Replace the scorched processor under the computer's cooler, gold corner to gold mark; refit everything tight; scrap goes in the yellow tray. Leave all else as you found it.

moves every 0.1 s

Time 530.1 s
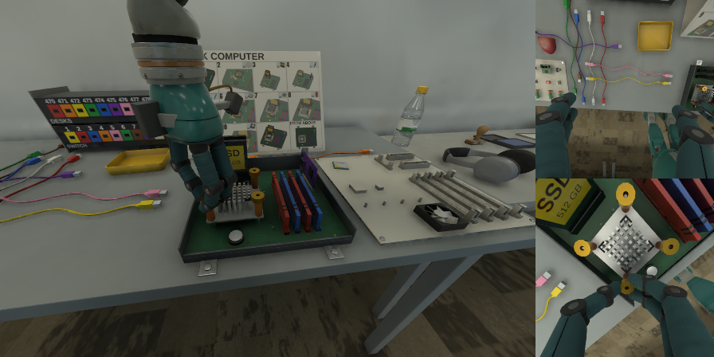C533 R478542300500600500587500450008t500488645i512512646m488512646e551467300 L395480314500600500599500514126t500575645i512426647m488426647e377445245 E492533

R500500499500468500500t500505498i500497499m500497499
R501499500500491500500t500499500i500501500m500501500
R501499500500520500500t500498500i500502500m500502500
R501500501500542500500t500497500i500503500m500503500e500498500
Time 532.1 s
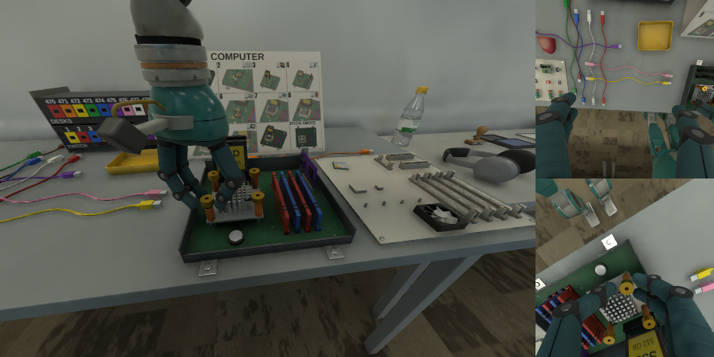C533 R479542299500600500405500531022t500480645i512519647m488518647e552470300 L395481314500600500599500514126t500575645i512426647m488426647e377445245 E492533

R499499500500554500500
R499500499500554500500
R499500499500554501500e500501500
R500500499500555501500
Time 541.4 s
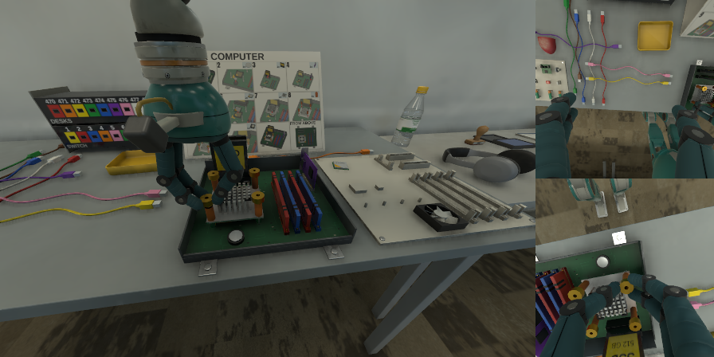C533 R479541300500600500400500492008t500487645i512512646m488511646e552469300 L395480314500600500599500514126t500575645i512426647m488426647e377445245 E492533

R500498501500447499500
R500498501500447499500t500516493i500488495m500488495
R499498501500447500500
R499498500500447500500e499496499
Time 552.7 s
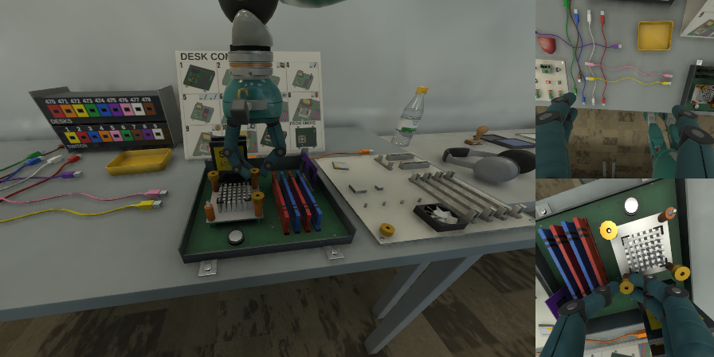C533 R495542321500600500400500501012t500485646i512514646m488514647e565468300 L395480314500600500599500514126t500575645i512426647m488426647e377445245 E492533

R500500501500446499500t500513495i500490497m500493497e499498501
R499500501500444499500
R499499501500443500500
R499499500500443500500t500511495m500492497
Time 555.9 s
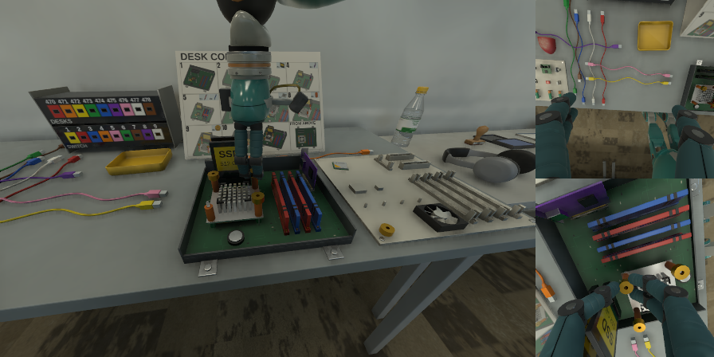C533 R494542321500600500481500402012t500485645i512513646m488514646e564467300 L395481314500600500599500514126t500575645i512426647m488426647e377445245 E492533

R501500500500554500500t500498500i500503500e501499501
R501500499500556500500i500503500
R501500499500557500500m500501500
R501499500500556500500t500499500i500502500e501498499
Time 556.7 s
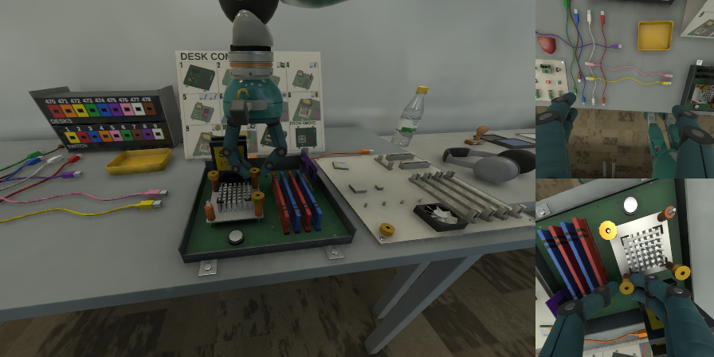C533 R495542320500600500401499513013t500485645i512515646m488515646e565468300 L395480314500600500599500514126t500575645i512426647m488426647e377445245 E492533

Ri500496500m500496500
Rt500499500i500501500
Rt500501500i500499500m500501501
Rt500508497i500495498m500497499
Rt500511495i500492497m500494497
Rt500509497i500494498
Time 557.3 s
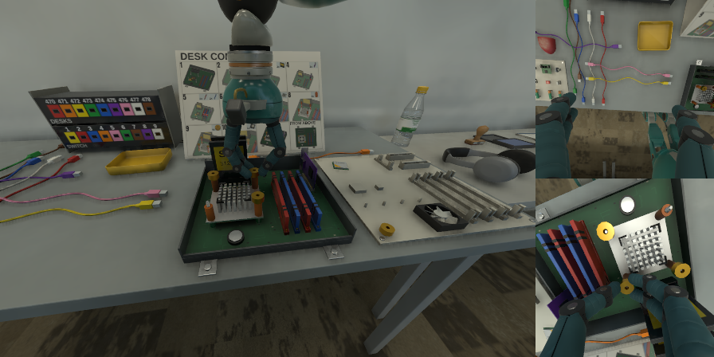C533 R495542320500600500401500514009t500487645i512513646m488513646e565468300 L395480314500600500599500514126t500575645i512426647m488426647e377445245 E492533

R500500500500496500500t500510496i500493497m500494497
R500499500500477500500t500511496i500492497m500493498
R500499501500456500500t500511495i500491497m500493497e499497500
R499500501500446500500t500512495m500492497
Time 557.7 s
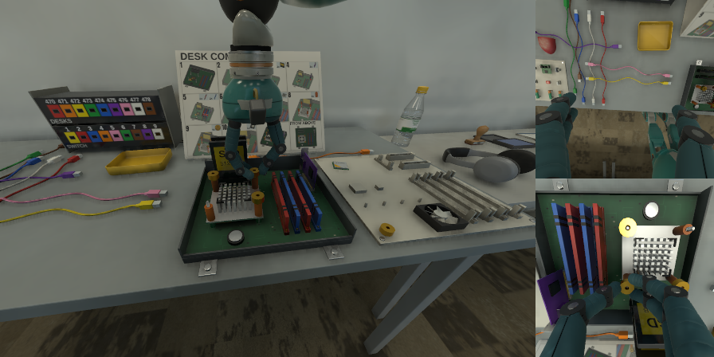C533 R495542321500600500404500471009t500487645i512513646m488513646e565467300 L395480314500600500599500514126t500575645i512426647m488426647e377445245 E492533

R499500501500445499500i500490497
R499499501500444499500i500490496m500491497
R499499500500443499500t500513494e499498501
R499500500500443500500t500514494i500489496
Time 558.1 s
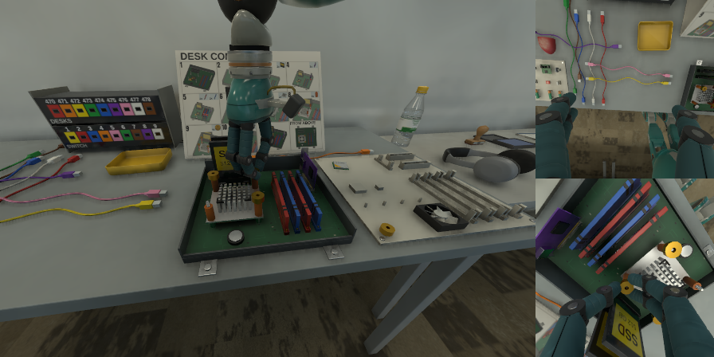C533 R495542321500600500456500410008t500487645i512512646m488513646e565467300 L395480314500600500599500514126t500575645i512426647m488426647e377445245 E492533

R499500500500447500500t500511495i500492497m500493497
R499499500500467500500t500504499i500497499m500498499
R500500499500491499500t500499500i500501500m500501500
R500500499500521500500t500498500i500502500m500502500e499497500
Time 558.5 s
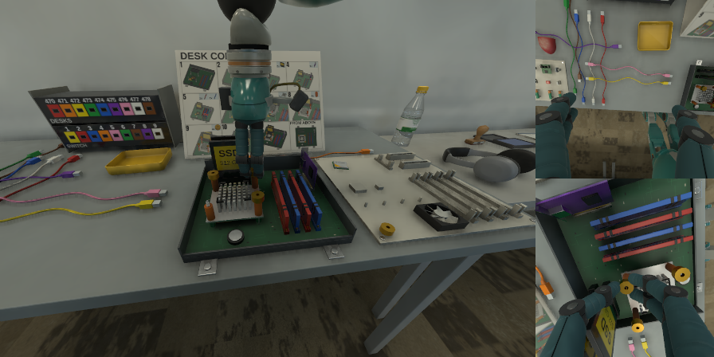C533 R494542321500600500490500401011t500485646i512513646m488514646e564467300 L395480314500600500599500514126t500575645i512426647m488426647e377445245 E492533

R501500500500544500500t500497500i500503500m500503500
R501500500500555500500t500497500i500504500m500504500
R501500499500556501500t500498499e501499500
R501500499500556501500i500503500
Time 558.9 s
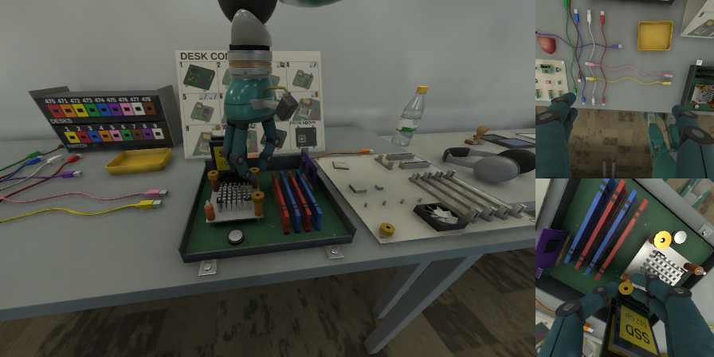C533 R495542321500600500429500430018t500482645i512517646m488517646e565467300 L395480314500600500599500514126t500575645i512426647m488426647e377445245 E492533

R501499500500556500500t500499500
R500500499500556500500t500499500
R500500499500553501500t500503500i500496500m500497500e500499500
R500501499500534500500t500504500
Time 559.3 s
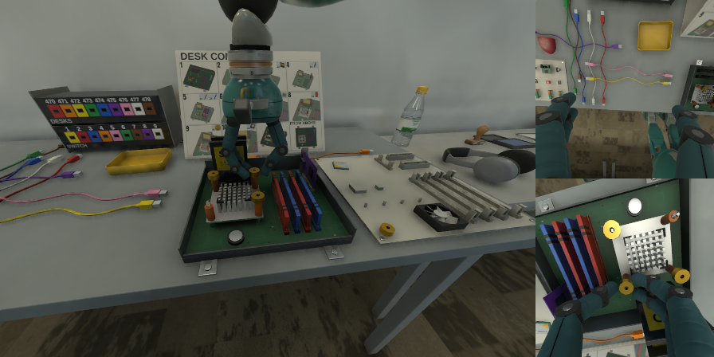C533 R495542320500600500401500510017t500483645i512517647m488517646e565467300 L395480314500600500599500514126t500575645i512426647m488426647e377445245 E492533

Ri500495500m500496500
R500500500t500504500i500495500m500496500
R500500500500496500500t500499500i500495500
R500500501500477500500t500501500i500499500m500501500
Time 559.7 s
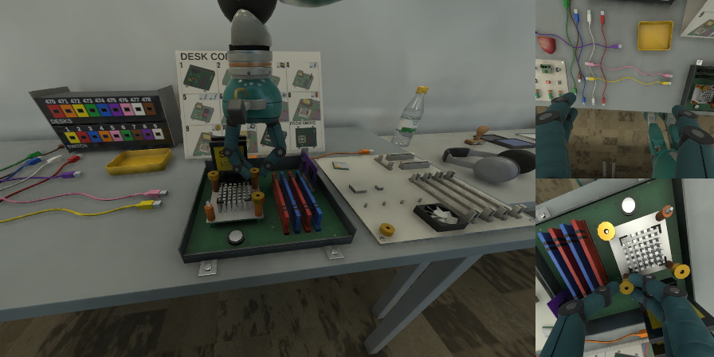C533 R495542320500600500400500509012t500484645i512513647m488514646e565467300 L395481314500600500599500514126t500575645i512426647m488426647e377445245 E492533

R500500501500456500500t500507497i500495497m500496498
R500500501500445500500t500514495i500491496m500492497
R500500501500444500500t500517492i500487494m500489495e500498500
R499499501500444500500m500489496
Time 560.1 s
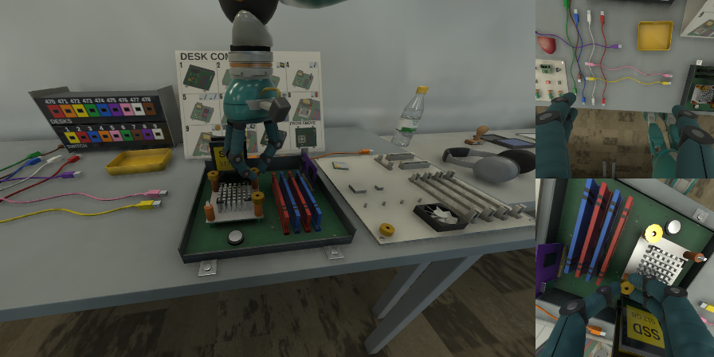C533 R495542321500600500417500444009t500487645i512512646m488513646e565467300 L395480314500600500599500514126t500575645i512426647m488426647e377445245 E492533

R499499500500443499500t500515493i500487495m500489496
R499499500500443499500
R499499500500448500500t500511495i500490496m500492497e498498501
R499499500500467500500t500504499i500497499m500497499
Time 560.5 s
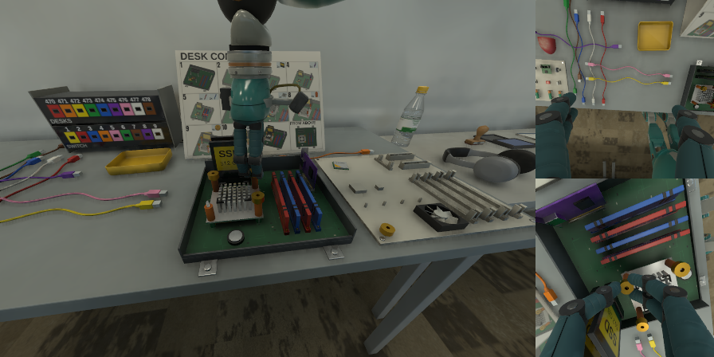C533 R494542321500600500490500400009t500487645i512512646m488513646e564467300 L395480314500600500599500514126t500575645i512426647m488426647e377445245 E492533

R500499499500491500500t500499500i500501500m500501500
R500499499500521500500t500498500i500502500m500502500
R501500500500544500500t500498499i500503500m500504500
R501500500500554500500i500503500e501499500
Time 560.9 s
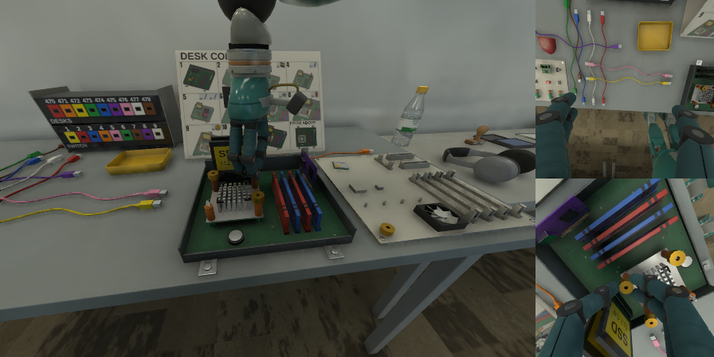C533 R494542321500600500454500411015t500484645i512515646m488516646e564467300 L395480314500600500599500514126t500575645i512426647m488426647e377445245 E492533

R501500499500556500500t500499500i500503500
R501500499500556501500t500499500m500499500
R501500499501557501500t500498500i500502500m500500501e501499500
R501501499500556500500m500501500
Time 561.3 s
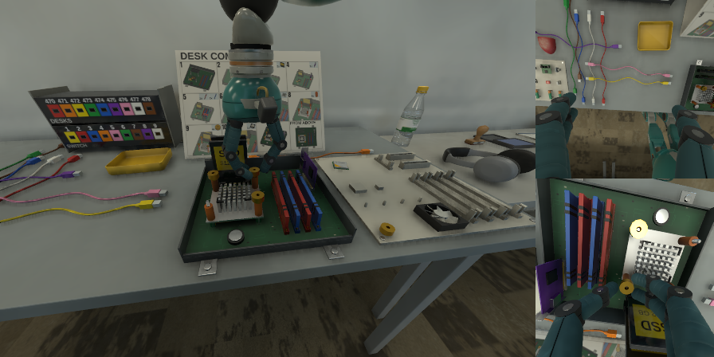C533 R495542321500600500403500475018t500482645i512517646m488517646e565467300 L395480314500600500599500514126t500575645i512426647m488426647e377445245 E492533

R500500499500553500500t500503501i500496500m500497501
R499500499500533500500t500503501m500496500
R500500500500512500500t500504500i500495500m500495500
Rt500505500i500495500m500495500
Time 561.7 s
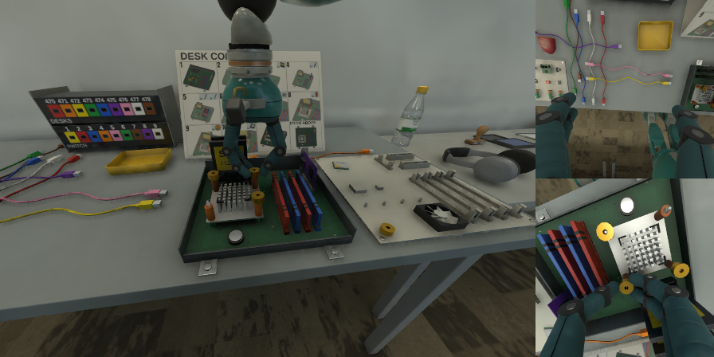C533 R495542320500600500401500515012t500485646i512514647m488514647e565467300 L395480314500600500599500514126t500575645i512426647m488426647e377445245 E492533

R500500500500496500500t500501500i500495500m500500499
R500500501500477500500t500505498i500496498m500495498e500497500
R500501501500456500500t500512494i500492496m500490496
R500500501500446500500t500517492i500488494m500487495
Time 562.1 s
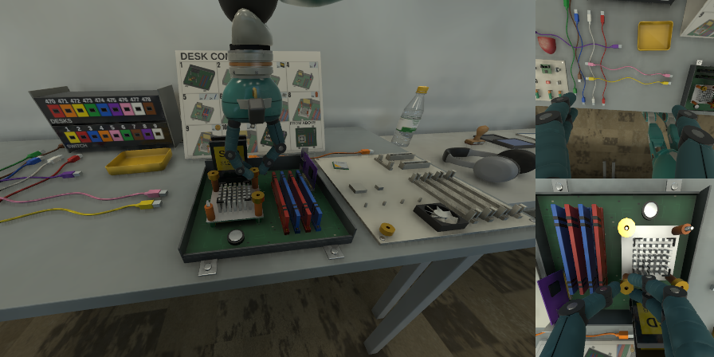C533 R495542321500600500404500472009t500487645i512512646m488513646e565467300 L395480314500600500599500514126t500575645i512426647m488426647e377445245 E492533

R500500501500444500500
R499500501500443499500i500488495m500487495e498498500
R499499501500443499500
R499499500500444499500
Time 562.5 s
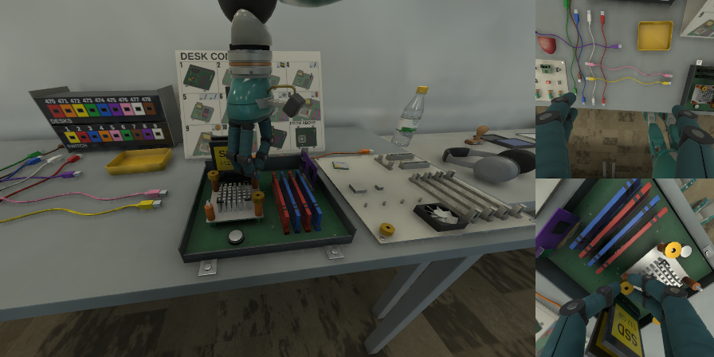C533 R495542321500600500457500410008t500487645i512512646m488512646e565467300 L395480314500600500599500514126t500575645i512426647m488426647e377445245 E492533

R499500500500448500500t500512495i500491497m500491497
R499500500500467500500t500504498i500497499m500497499
R500499500500491500500t500499500i500501500m500501500e499496500
R500500500500520500500t500498500i500502500m500502500
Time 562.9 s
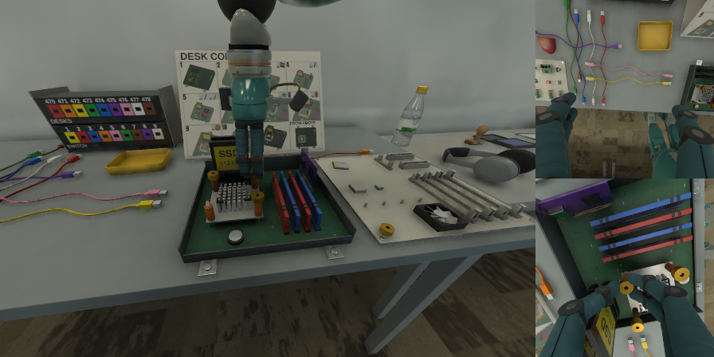C533 R494542321500600500489500401011t500485645i512513646m488514647e564467300 L395480314500600500599500514126t500575645i512426647m488426647e377445245 E492533

R501500500500544500500t500497500i500503500m500503500
R501500499500555500500t500497500i500504500m500503500
R501500499500557501500e501498500
R501500499500556501500
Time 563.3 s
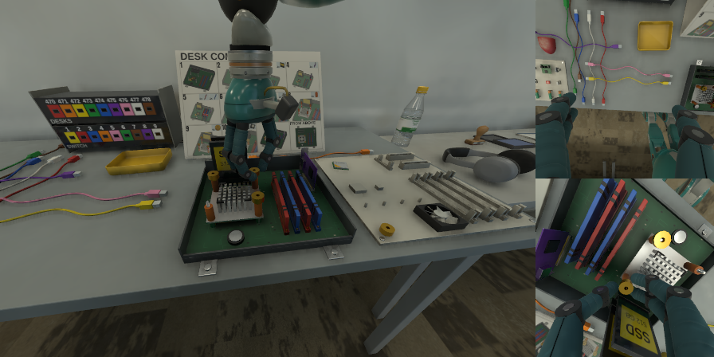C533 R495542321500600500429500430017t500482645i512516646m488517647e565467300 L395480314500600500599500514126t500575645i512426647m488426647e377445245 E492533

R501500499500556500500t500499500i500502500m500501500
R500500499500556500500t500499500m500501500
R500500499500553500500t500504500i500496500m500495500e500499501
R500500499500534500500
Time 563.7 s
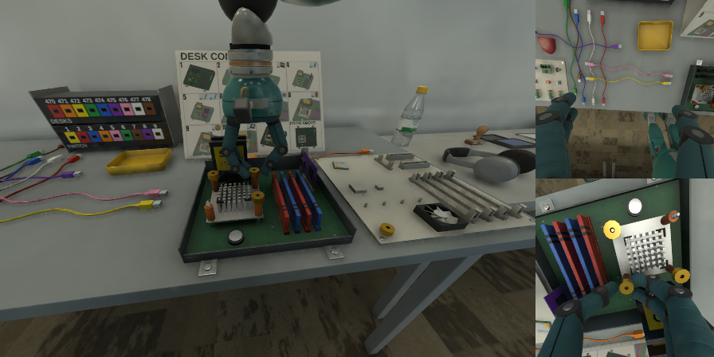C533 R495542320500600500401500510016t500483645i512516647m488516647e565467300 L395480314500600500599500514126t500575645i512426647m488426647e377445245 E492533

R500500500t500505500i500495500m500495500
Rt500505500i500495500m500500499
Rt500500499i500495500m500500499
Rt500504498i500497499m500495498
Rt500510496i500493497m500489497
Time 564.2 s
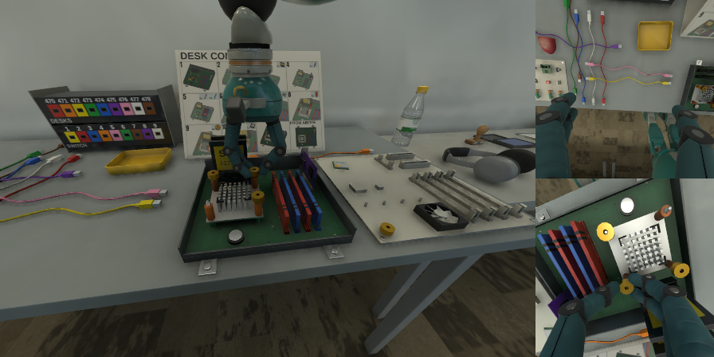C533 R495541320500600500401500514011t500486645i512513647m488514646e565467300 L395480314500600500599500514126t500575645i512426647m488426647e377445245 E492533

Rt500513495i500492496m500488497
Rt500512495i500492496m500490497
R500500500500497500500t500512495i500491496
R500500501500478500500m500490496
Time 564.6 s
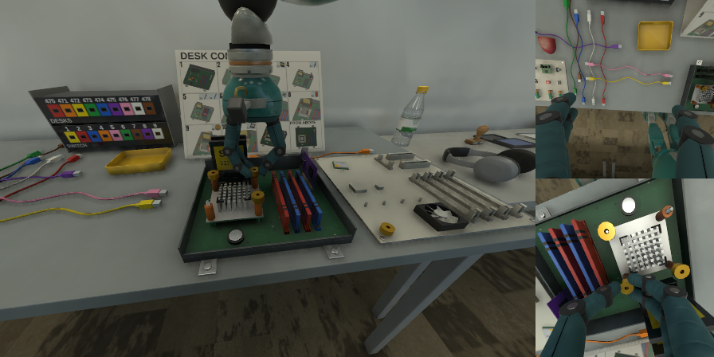C533 R495542320500600500400500509009t500487645i512512646m488512647e565467300 L395480314500600500599500514126t500575645i512426647m488426647e377445245 E492533

R500500501500456500500
R500500501500445500500t500513494m500490496e500498500
R500500501500444499500t500514494i500490496m500489496
R499500501500444499500
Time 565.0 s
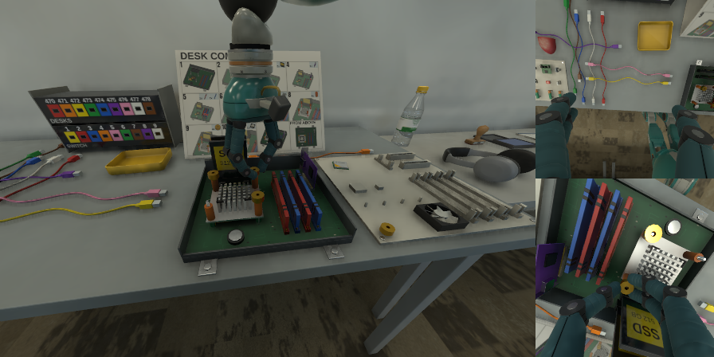C533 R495542321500600500423500436008t500487645i512512646m488512647e565467300 L395480314500600500599500514126t500575645i512426647m488426647e377445245 E492533

R499500501500444500500
R499499500500443500500t500515493i500489495m500488495e499499500
R499500500500446499500t500512495i500491497m500491497
R499500500500466499500t500504499i500497499m500497499
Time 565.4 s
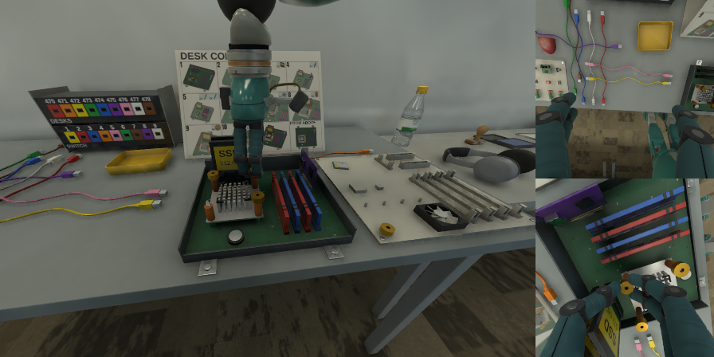C533 R494542321500600500491500400008t500487645i512512646m488512647e564467300 L395480314500600500599500514126t500575645i512426647m488426647e377445245 E492533

R500500500500491500500t500499500i500501500m500501500
R500500500500521500500t500498500i500502500m500502500
R501500500500544500500t500497500i500503500m500503500e501498500
R501500499500555501500t500496500i500504500m500504500
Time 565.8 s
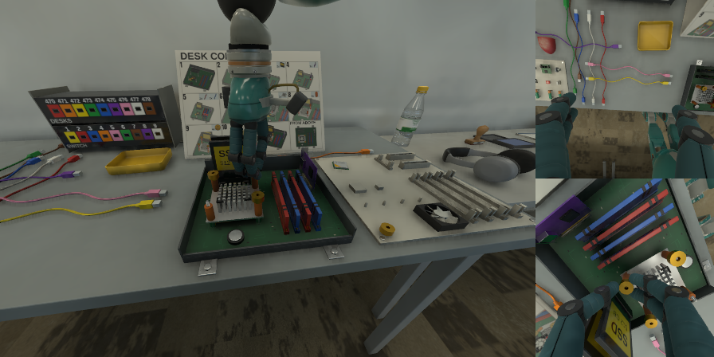C533 R495542321500600500454500411015t500483646i512515647m488516647e564467300 L395480314500600500599500514126t500575645i512426647m488426647e377445245 E492533

R501500499500557501500i500504500
R501500499500556500500m500503500e500499500
R501500499500556500500m500501500
R500500499500556500500
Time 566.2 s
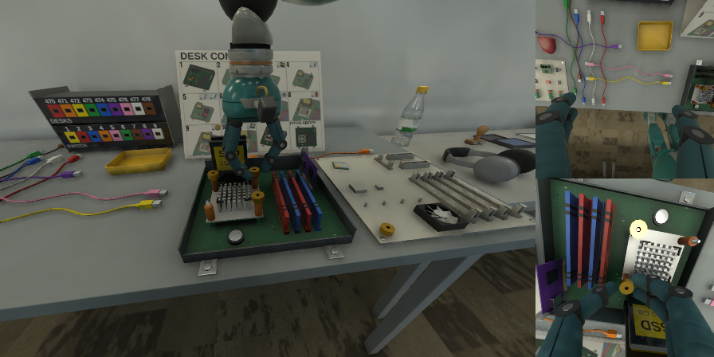C533 R495542321500600500403500475020t500481646i512518646m488518647e565467300 L395480314500600500599500514126t500575645i512426647m488426647e377445245 E492533

R500500499500552501500t500505500i500496500m500495500e500499500
R500500500500533500500i500495500m500494500
R500500500500513500500t500505500i500495500m500494500
Rt500505500i500495500m500494500
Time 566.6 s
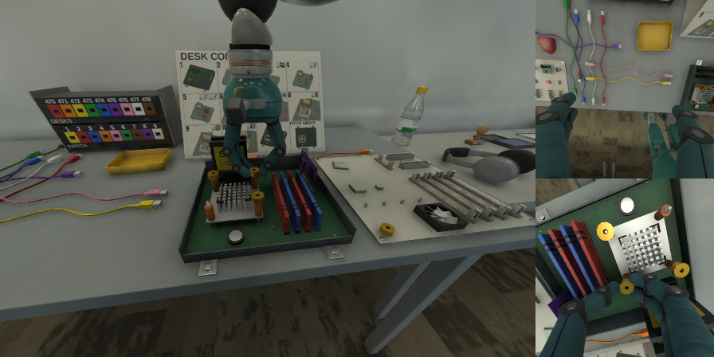C533 R495542320500600500401500515012t500485646i512514647m488514647e565467300 L395480314500600500599500514126t500575645i512426647m488426647e377445245 E492533

R500500500500496500500t500503498i500498499m500497498
R500500500500477500500t500509495i500494497m500492496
R500500501500456500500t500515492i500489495m500488494
R500499501500445500500t500517493i500488495m500487495
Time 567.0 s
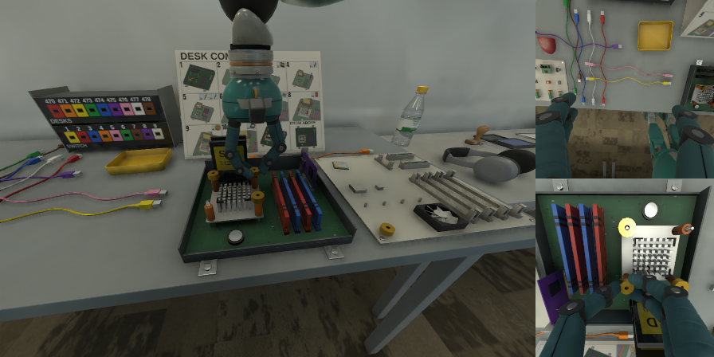C533 R495542321500600500404500471008t500487645i512512646m488512646e565467300 L395480314500600500599500514126t500575645i512426647m488426647e377445245 E492533

R499499501500444499500t500516493e499498500
R499499501500444499500
R499499500500444500500t500513494i500491496m500489495
R499499500500444500500t500511495i500492497m500491496e499498500
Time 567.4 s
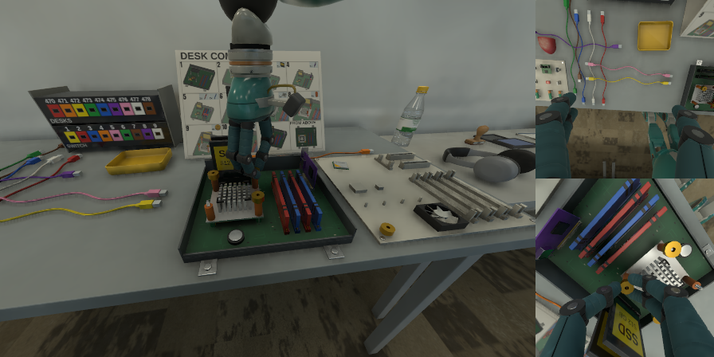C533 R495542321499600500456499410008t500487645i512512646m488512646e565467300 L395480314500600500599500514126t500575645i512426647m488426647e377445245 E492533

R499499500500447499500t500508497i500494498m500493498
R499499499500466499500t500503499i500498499m500498499
R500500499500491500500t500499500i500501500m500501500
R501500500500521501500t500499500i500502500m500502500
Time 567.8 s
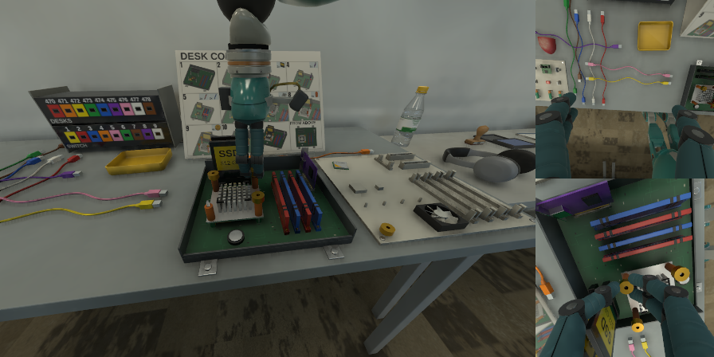C533 R494542321500600500489500401011t500485645i512513646m488513647e564467300 L395480314500600500599500514126t500575645i512426647m488426647e377445245 E492533

R501500500500544501500t500498499i500503500m500503500e501499500
R501500499500555500500t500497500i500504500m500503500
R501500499500556500500m500502500
R501500499500556500500t500499500e501499500
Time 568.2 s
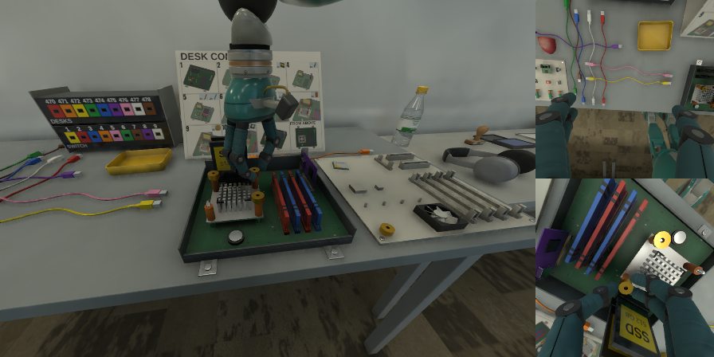C533 R495542321500600500429500430017t500483645i512517646m488517647e565467300 L395480314500600500599500514126t500575645i512426647m488426647e377445245 E492533

R501500500500557500500t500499500m500502500
R500500499500557501500t500499500
R500500499500552501500t500504500i500497500m500495500
R500500499500533500500i500496500e500498500
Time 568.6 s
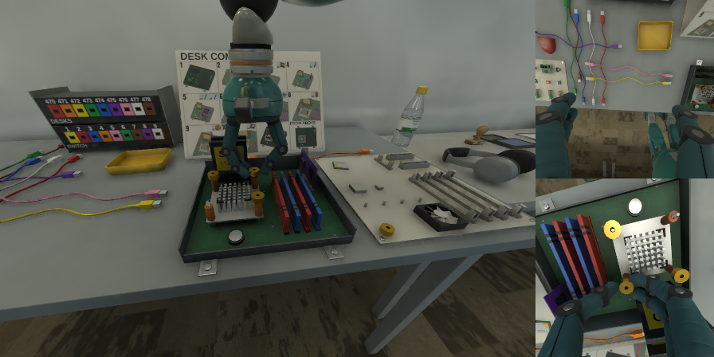C533 R495542320499600500400499503018t500483645i512517646m488517647e565468300 L395480314500600500599500514126t500575645i512426647m488426647e377445245 E492533

Rt500505500
R500500500500502500500t500505500i500496500m500499499
R500500500500496500500t500499500i500496500m500499499
R500500501500477500500t500501499i500501500m500498499
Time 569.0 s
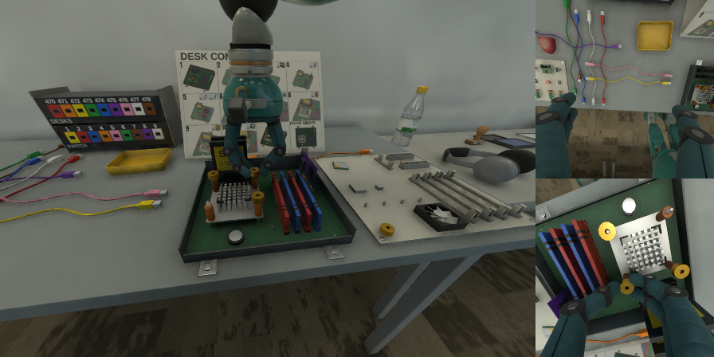C533 R495542320500600500400500508012t500485646i512514647m488515647e565467300 L395480314500600500599500514126t500575645i512426647m488426647e377445245 E492533

R500500501500456500500t500507497i500496498m500493498
R500500501500446499500t500514494i500491496m500489496
R499500501500444499500t500516494i500489496m500489496e498497500
R499500501500443500500t500512495i500491497m500491497
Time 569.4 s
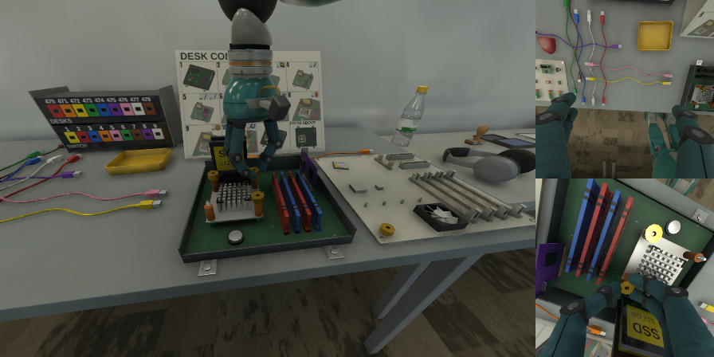C533 R495542321500600500424500435008t500487645i512513646m488513646e565467300 L395480314500600500599500514126t500575645i512426647m488426647e377445245 E492533

R499499500500444500500i500492497
R499500500500444500500t500512495i500491497m500490497
R499500500500447499500t500510496i500493497m500492497e498498500
R499500499500466499500t500503499i500498499m500497499
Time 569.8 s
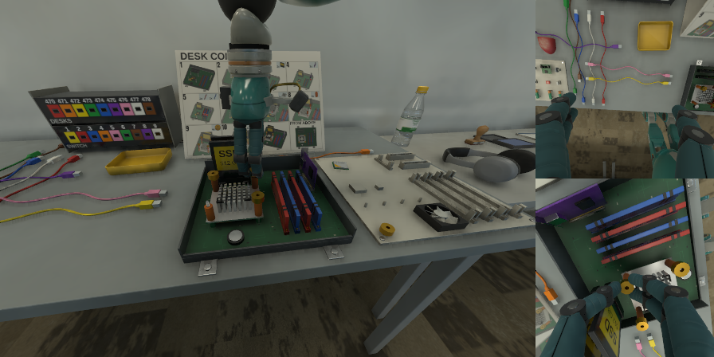C533 R494542321500600500491500400009t500487645i512513646m488513647e564467300 L395480314500600500599500514126t500575645i512426647m488426647e377445245 E492533

R500500499500491500500t500499500i500501500m500501500
R500500499500521500500t500498500i500502500m500503500
R501500500500544500500t500498500i500504500m500504500
R501500500500554501500t500497499i500504500m500504500e502499500
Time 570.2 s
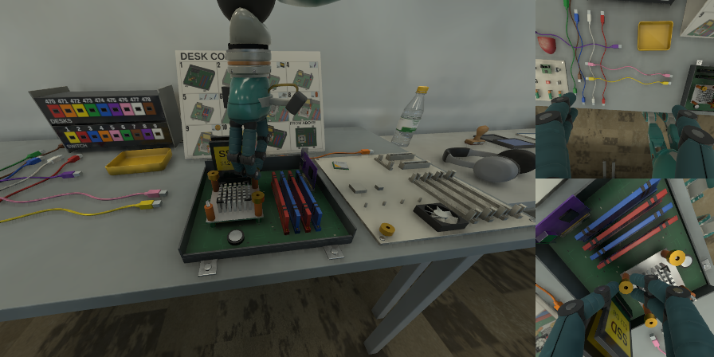C533 R494542321500600500454500411015t500484646i512516646m488516647e564467300 L395480314500600500599500514126t500575645i512426647m488426647e377445245 E492533

R502500499500556501500
R501499499500556500500t500498500i500501500
R500500499500557500500
R500500499500557500500t500499500i500501500e500498500
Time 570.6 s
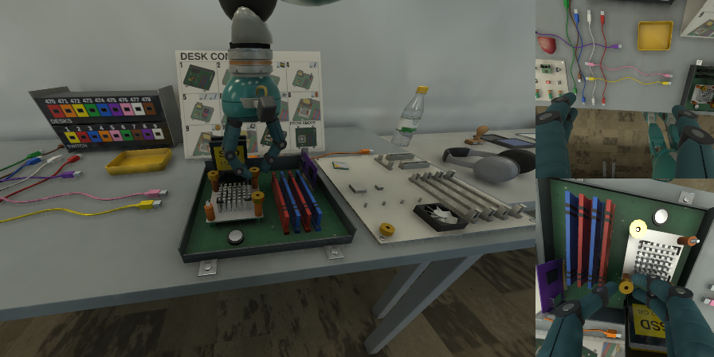C533 R495542320500600500403500474020t500481645i512518646m488518647e565467300 L395480314500600500599500514126t500575645i512426647m488426647e377445245 E492533

R500501499500552500500t500504500i500497500m500495500
R500500500501534500500t500505500i500496500
R500500500m500495500
R500499500500502500500t500505500i500496500m500494500
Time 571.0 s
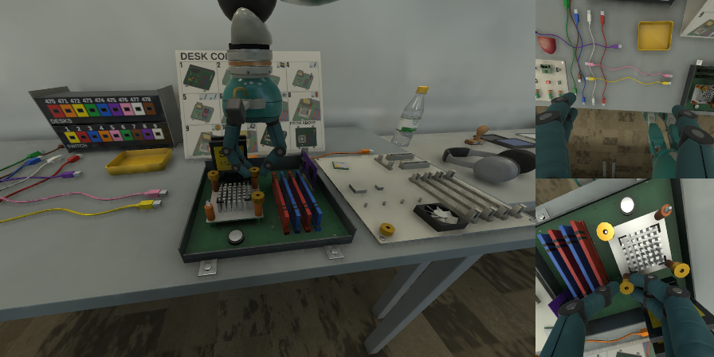C533 R495542320500600500401500515012t500485646i512514646m488514647e565467300 L395480314500600500599500514126t500575645i512426647m488426647e377445245 E492533

Rt500499500i500496501m500499500
R500500500t500501499i500501500m500498499
Rt500508497i500496498m500493497
Rt500514494i500492496m500489495
Rt500516493i500490496m500487495
R500500500500497500500i500490496
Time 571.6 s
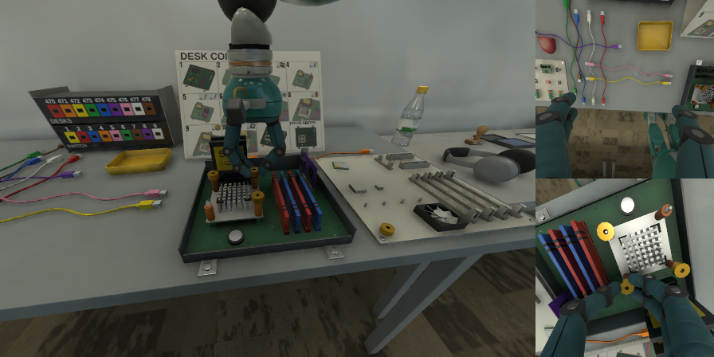C533 R495542320500600500401500514008t500487645i512513646m488513647e565467300 L395480314500600500599500514126t500575645i512426647m488426647e377445245 E492533

R500499501500477500500t500511495i500492497m500489496
R500499501500456500500m500490496
R500499501500446500500e500498500
R499499501500444500500
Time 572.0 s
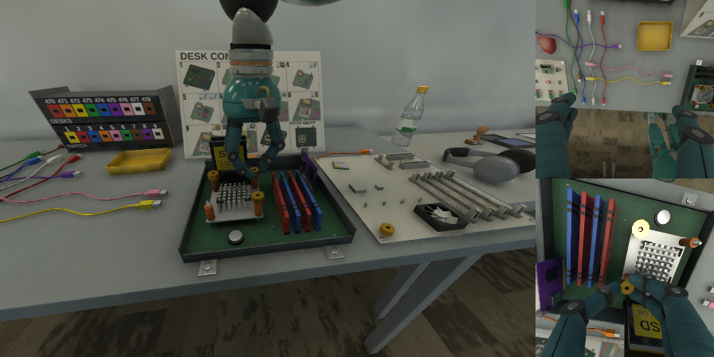C533 R495542321500600500412500453009t500487645i512513646m488513647e565467300 L395480314500600500599500514126t500575645i512426647m488426647e377445245 E492533

R499500501500443499500
R499500500500443499500e498499500
R499499500500444499500t500512495
R499499500500447500500t500509497i500494498m500493498
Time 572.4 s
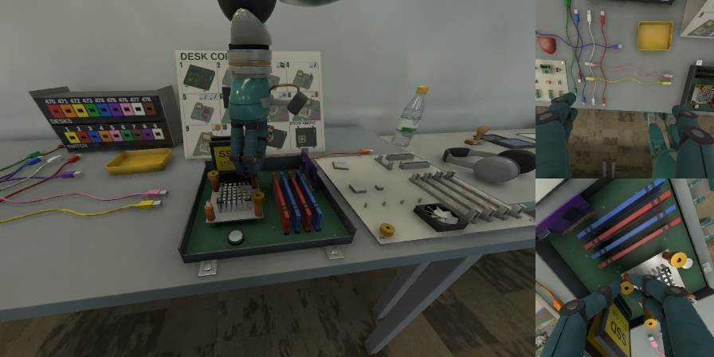C533 R494542321500600500475500403009t500487645i512513646m488512647e565467300 L395480314500600500599500514126t500575645i512426647m488426647e377445245 E492533

R499500500500466500500t500503499i500498499m500497499
R500500499500491500500t500499500i500501500m500501500
R500500499500521500500t500498500i500502500m500502500e499497500
R501500500500544500500t500497500i500503500m500503500
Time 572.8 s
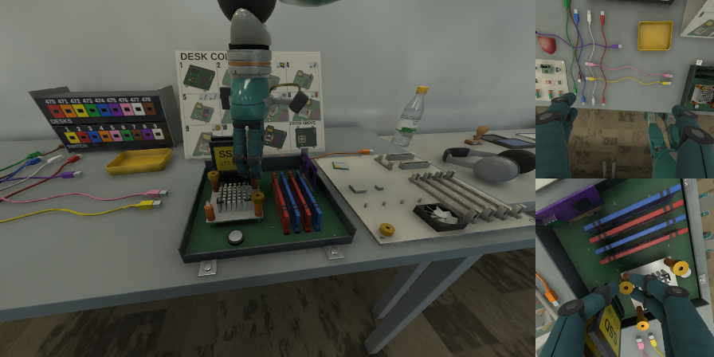C533 R494542321500600500482500402012t500485646i512514646m488514647e564467300 L395480314500600500599500514126t500575645i512426647m488426647e377445245 E492533

R501500500500554500500t500497499i500504500m500504500
R501500499500556501500i500504500e501500501
R501500499500557501500i500502500
R501500499500557500500t500499500
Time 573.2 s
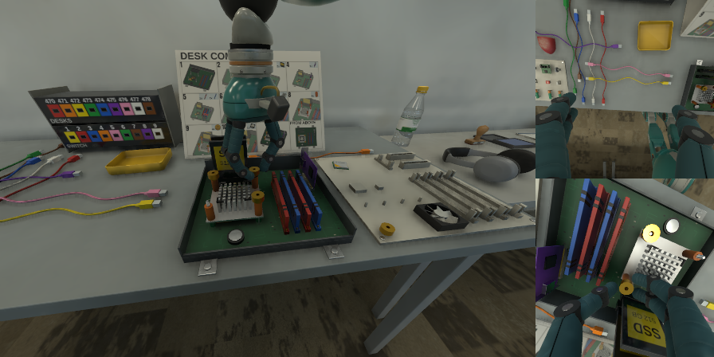C533 R495541321500600500411500455019t500482645i512518646m488518647e565467300 L395480314500600500599500514126t500575645i512426647m488426647e377445245 E492533

R500499499500556500500e500498500
R500500499500553501500t500503501i500497501m500495500
R500500500500534501500i500496501m500494500
R500500500500512500500t500504500i500496500m500494499
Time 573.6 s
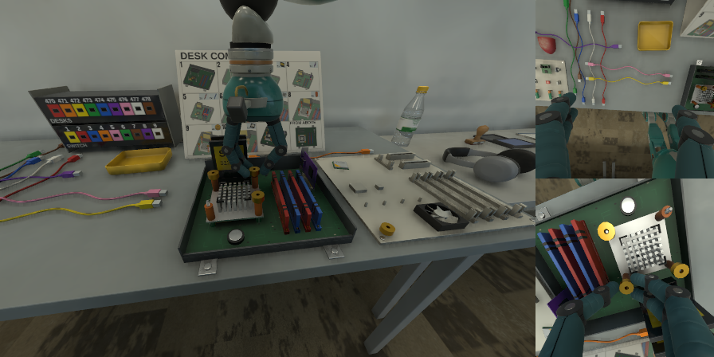C533 R495541320500600500401500514014t500484646i512515647m488514647e565467300 L395480314500600500599500514126t500575645i512426647m488426647e377445245 E492533

Rt500505500i500494500m500494500
R500500500500496500500t500505500i500494500m500499500
R500500500500477500500t500501500i500499500m500498499
R500500501500456500500t500507497i500495498m500493497
